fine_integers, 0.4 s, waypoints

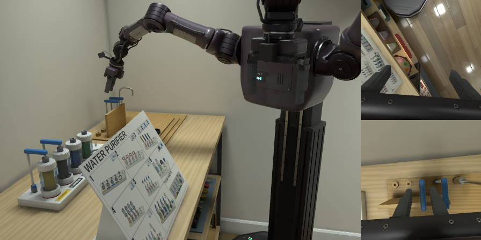R 286 -798 992, 20 -31 -93, -83 -55 0, 32. L 465 223 1176, -1 0 -100, 0 100 0, 110. Base. Camera 1113 619 1363, -64 -70 -32, -73 68 -2
28621,-79770,99152,25702,-13760,4961,3216,46467,22321,117623,8,-31365,19,11000,0,0,0

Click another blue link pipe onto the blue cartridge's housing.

28349,-79960,99077,25720,-13789,4991,3216,46179,22104,117802,4,-31390,4,11000,-59,-40,-6
